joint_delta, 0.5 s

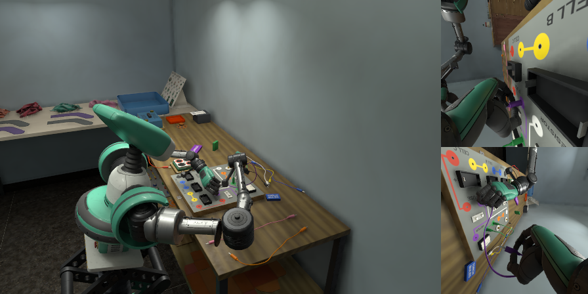R joints 107 40 -80 108 83 -42 -49, 579 38 995, 74 19 -64, -24 97 1, 1, tips 19 35 106, 19 56 108, 6 45 62, -10 44 55, -22 42 50. L joints 50 72 -42 121 110 -43 -106, 504 142 843, 68 -32 -66, 42 91 0, 3, tips 17 -34 106, 18 -59 107, 7 -45 68, -10 -41 61, -21 -39 55. Torso joints 147. Base. Camera -36 -1048 1667, 38 83 -41, 91 -41 0

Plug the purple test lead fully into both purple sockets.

R432372457352423570482499t501515492i503485490m500499500r500499500l501499501 L505539521534525498519510t501506501i499493501m499501509r500500504l500500505 B500500500
